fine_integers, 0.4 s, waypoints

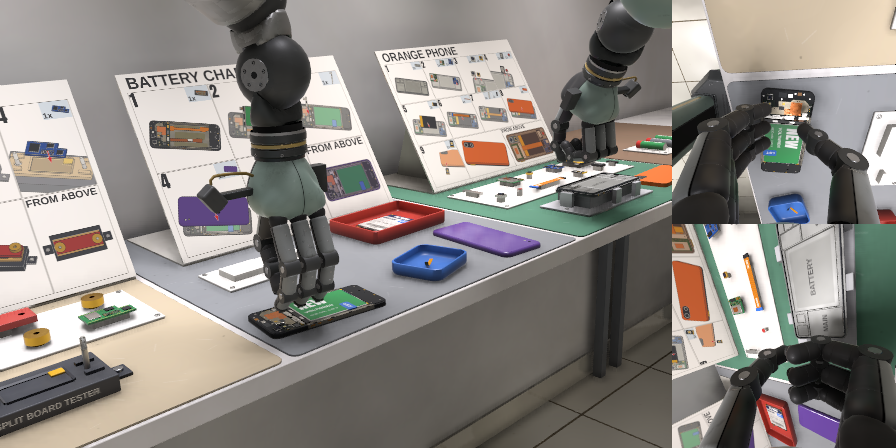R 517 -290 93, 50 -6 -86, -87 -1 -50, 0, tips 0 0 145, 23 11 108, 0 11 108, -23 11 108. L 381 299 42, -1 1 -100, 100 3 -1, 30, tips 0 25 144, 23 -23 146, 0 -23 146, -23 -23 146. Camera -276 615 318, 83 -48 -27, -51 -86 -6
51674,-28985,9319,-19489,19527,-5865,0,0,-35,14527,2303,1113,10800,0,1120,10833,-2303,1111,10800,38134,29857,4190,-21777,-22483,-15,2994,0,2458,14450,2303,-2294,14631,0,-2307,14626,-2303,-2259,14627

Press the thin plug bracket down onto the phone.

51677,-28982,9311,-19483,19526,-5848,0,0,-19,14538,2303,1064,10794,0,1197,10826,-2303,1064,10794,38210,29821,2317,-21502,-22737,-1,3044,0,2503,14461,2303,-2255,14585,0,-2288,14658,-2303,-2246,14633
